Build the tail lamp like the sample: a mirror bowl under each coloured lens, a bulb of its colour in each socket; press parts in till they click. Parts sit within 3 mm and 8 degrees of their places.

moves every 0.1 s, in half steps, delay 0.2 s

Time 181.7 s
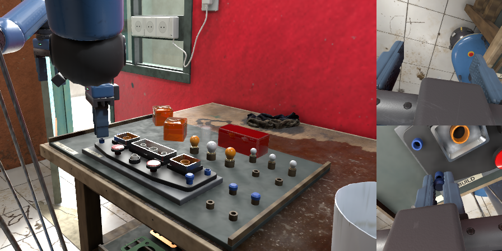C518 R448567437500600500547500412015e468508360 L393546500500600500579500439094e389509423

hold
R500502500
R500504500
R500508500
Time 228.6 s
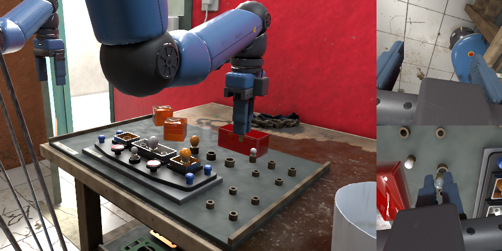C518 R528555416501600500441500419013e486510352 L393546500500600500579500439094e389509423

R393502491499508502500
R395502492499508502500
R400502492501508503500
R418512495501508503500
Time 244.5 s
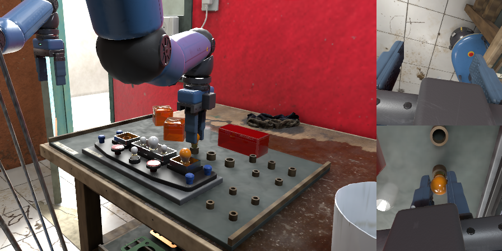C518 R506568438500600500446500416022e482508362 L393546500500600500579500439094e389509423

R455466499
R430482497
R411494496
R401500494
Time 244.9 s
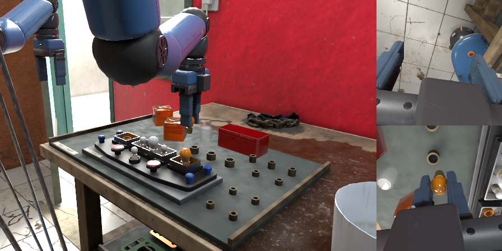C518 R501557438500600500446500416022e481508361 L393546500500600500579500439094e389509423

R402500497
R406500497
R413502495
R431508496
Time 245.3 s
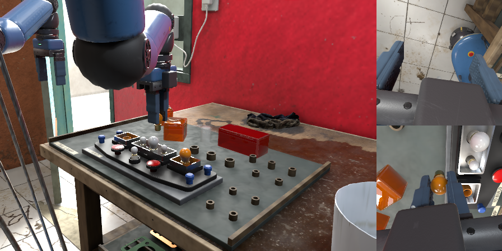C518 R480556437501600500446500416022e475509358 L393546500500600500579500439094e389509423

R451512498
R474516500
R491516501
R498510499
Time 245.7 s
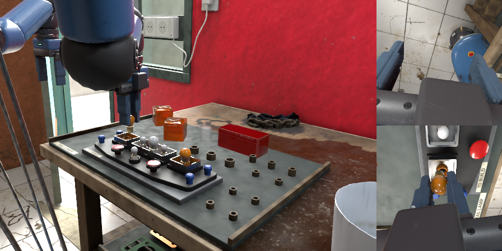C518 R466558436500600500446500416022e472509357 L393546500500600500579500439094e389509423

hold
hold
hold
R502502501
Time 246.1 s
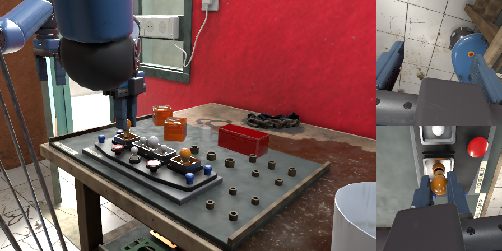C518 R464560436500600500446500416022e472509357 L393546500500600500579500439094e389509423

R502506501
R500508500
R500512500
R500518500
R500520500
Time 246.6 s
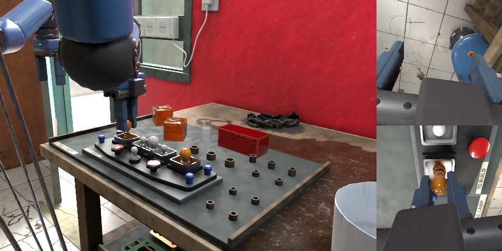C518 R464562436500600500446500416022e472509357 L393546500500600500579500439094e389509423

R500522500
R500522500
R500526500
R500530500
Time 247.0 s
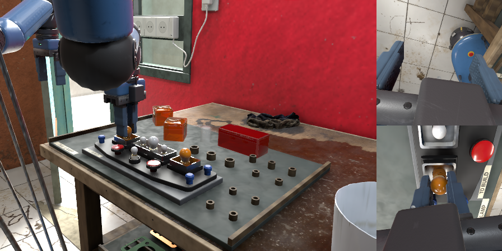C518 R464565436500600500446500416022e472509357 L393546500500600500579500439094e389509423

hold
hold
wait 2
R500520500
R500512500500500500510
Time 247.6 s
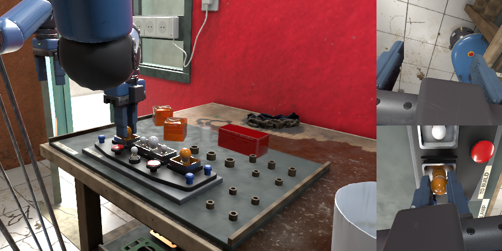C518 R464565436500600500446500416022e472509358 L393546500500600500579500439094e389509423

R500506500500500500506
R500504500500500500509
R500502500
hold
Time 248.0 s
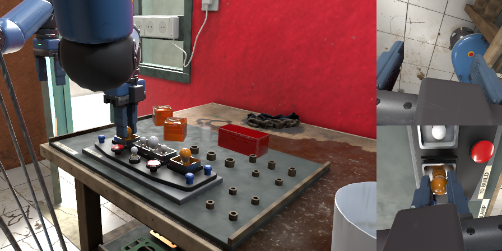C518 R464565436500600500446500416022e472509357 L393546500500600500579500439094e389509423

hold
R500498500500500500540
R500488500500500500540
R500474500500500500540
R500460500500500500540
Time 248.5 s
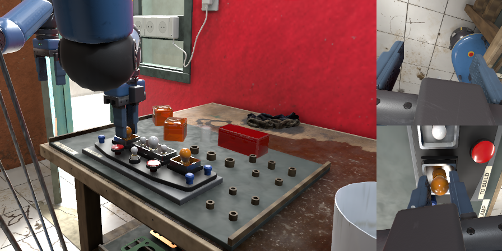C518 R464565436500600500446500416028e472509357 L393546500500600500579500439094e389509423

R501452503500498500530
R514464514500494500500
R529480529500488500500
R548492547500480500500
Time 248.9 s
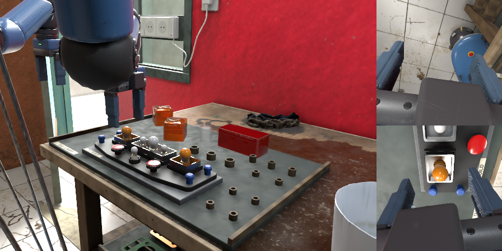C518 R464556437500600500447500415078e472509358 L393546500500600500579500439094e389509423

R561498562500474500500
R567500568500472500500
R567500568500472500500
R566502566500472500500
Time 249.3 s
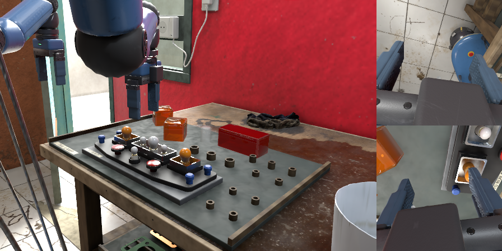C518 R476555448500600500461500408078e474506367 L393546500500600500579500439094e389509423

R561508562501474498500
R549516550501478498500
R533522535500484500500
R517522518
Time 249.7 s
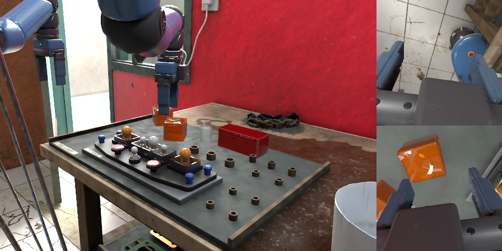C518 R489556463500600499481499402078e479499382 L393546500500600500579500439094e389509423

R507518505503498499500
hold
hold
hold
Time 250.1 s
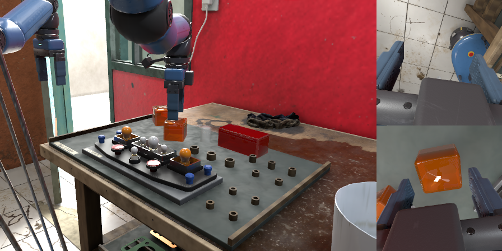C518 R493561466500600500487500401078e481495387 L393546500500600500579500439094e389509423

hold
R500510500500502500500
R500522500
R500532500
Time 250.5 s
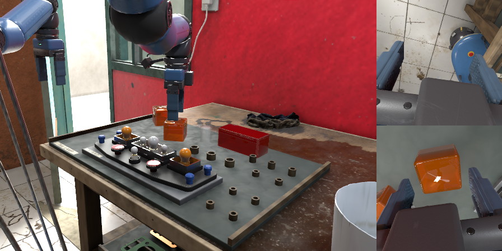C518 R493561466500600500487500401078e481495387 L393546500500600500579500439094e389509423

R500536500
R500530500
R500520500
hold
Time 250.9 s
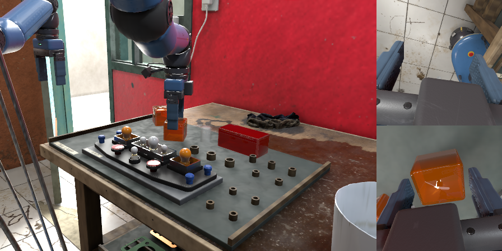C518 R493568466500600500486500401078e482495388 L393546500500600500579500439094e389509423

hold
R501500498500500500460
R501500498500500500460
R500500500500500500460
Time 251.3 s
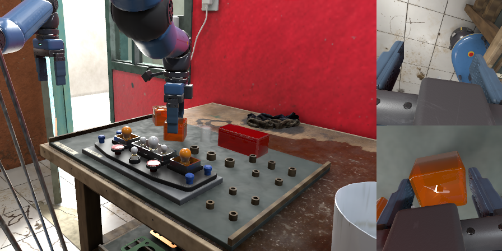C518 R493570466500600500486500401078e482494389 L393546500500600500579500439094e389509423

R500500500500500500460
R500500500500500500490
R498500499500500500490
R498498499500500500490
R500486500
R501468498
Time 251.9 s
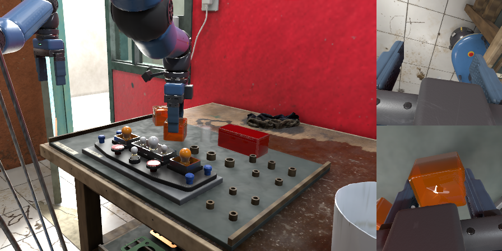C518 R493570466500600500486500401063e482494389 L393546500500600500579500439094e389509423

R500444494500498500500
R501424487500494500500
R504416474500488500500
R505424455498482499500
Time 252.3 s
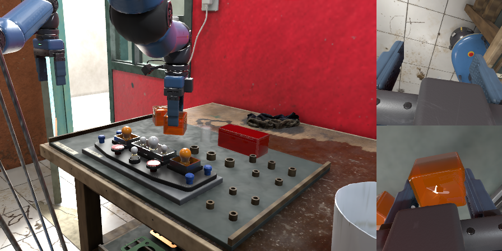C518 R493565466500600500486500401063e481496386 L393546500500600500579500439094e389509423

R508450438497474501500
R509476426497468501500
R509492419500464500500
R509500419500464500500
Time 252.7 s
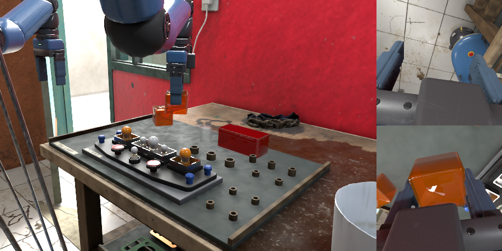C518 R494548458500600501497501400063e481501378 L393546500500600500579500439094e389509423

R509502419498464499500
R509500419498464499500
R511500420498466499500
R511502420498466499500
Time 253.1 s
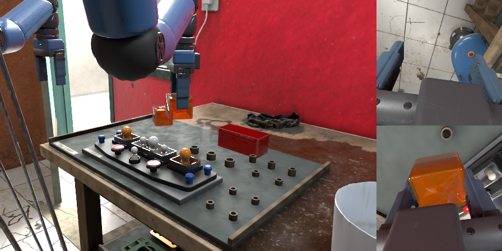C518 R496547439500600501527500404063e480508363 L393546500500600500579500439094e389509423

R509502419500466500500
R508500421500466500500
R509502424498466499500
R508504428498468499500
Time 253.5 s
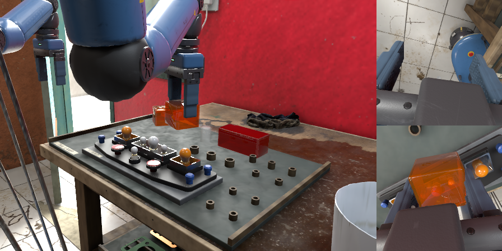C518 R498547421500600501551500414063e477511347 L393546500500600500579500439094e389509423

R507506440500474500500
R507510457500480500500
R503526477
R501538492498496499500
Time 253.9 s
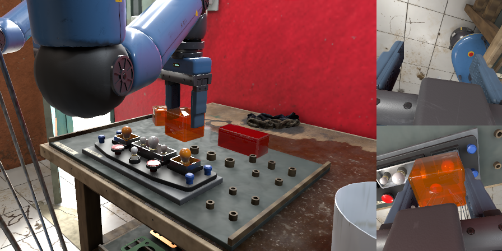C518 R500548406500600501570500429063e473512334 L393546500500600500579500439094e389509423

R500534500
R500524500
R498512499
hold
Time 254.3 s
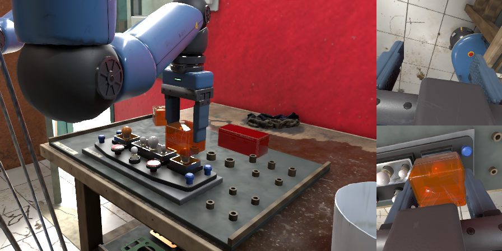C518 R501554403500600500574500433063e472512330 L393546500500600500579500439094e389509423

hold
hold
R502508501
R502520501500502500500
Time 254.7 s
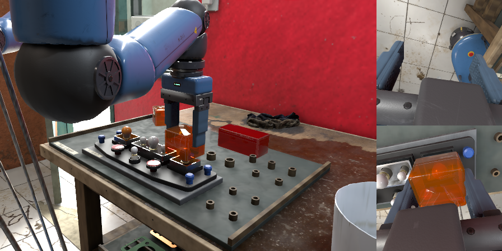C518 R500556403500600500574500433063e472512329 L393546500500600500579500439094e389509423

R503524499
R501522498
R500520500
R500518500
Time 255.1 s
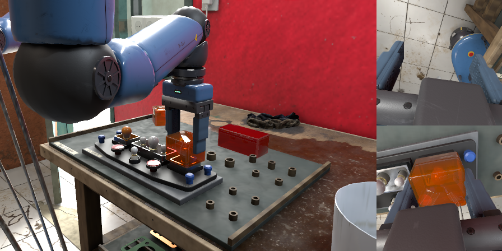C518 R501559403500600500573500432063e471512329 L393546500500600500579500439094e389509423

R500518500
R500520500
R500520500
R500526500
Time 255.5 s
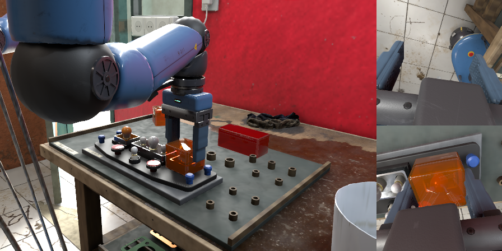C518 R501564403500600500573500432063e471512329 L393546500500600500579500439094e389509423

R500530500
R501534498
hold
hold
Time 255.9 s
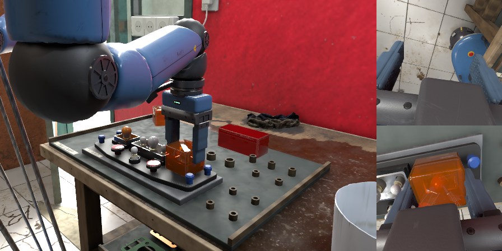C518 R501565403501600500573500432063e471512329 L393546500500600500579500439094e389509423

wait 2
R501522498
R501514498499500502510
R500508500499500502505
R500504500499500502508
hold
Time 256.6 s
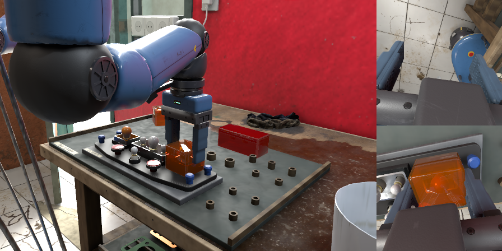C518 R501565403501600500573500432063e471512329 L393546500500600500579500439094e389509423

hold
hold
R500496500
R500484500
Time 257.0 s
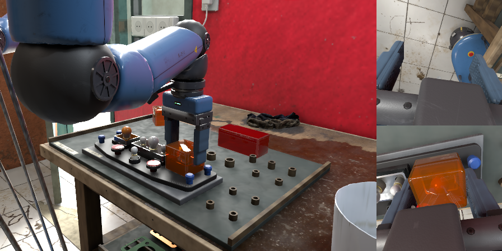C518 R501565403500600500573500432068e471512329 L393546500500600500579500439094e389509423

R500470500
R500456500
R502450501500498500500
R509466510500490500500
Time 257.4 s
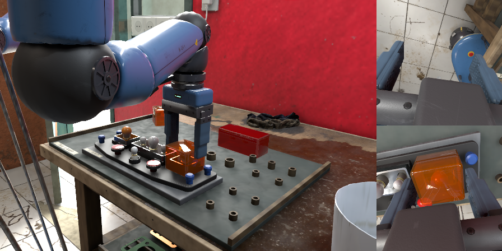C518 R501560403500600500573500432071e471512329 L393546500500600500579500439094e389509423

R518486520500480500500
R525498528498470499500
R530500534498466499500
R530500534500464500500
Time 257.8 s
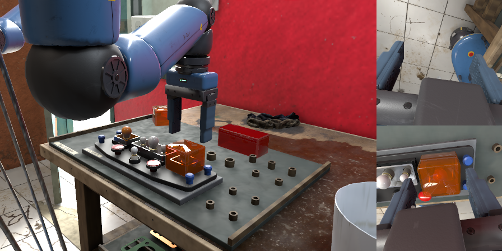C518 R503554405500600500578500438071e473512332 L393546500500600500579500439094e389509423

R530500534500464500500
R530500534500464500500
R531498534500464500500
R531498534502464501500
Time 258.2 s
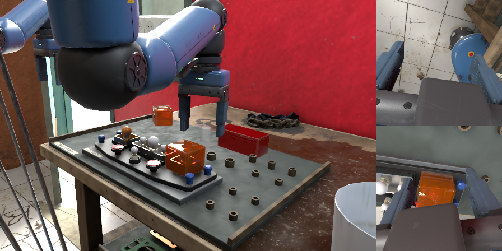C518 R509554412500600500592500461071e477512341 L393546500500600500579500439094e389509423

R531500536503464499500
R531500534501464498500
R530500534500464500500
R530500534500464500500
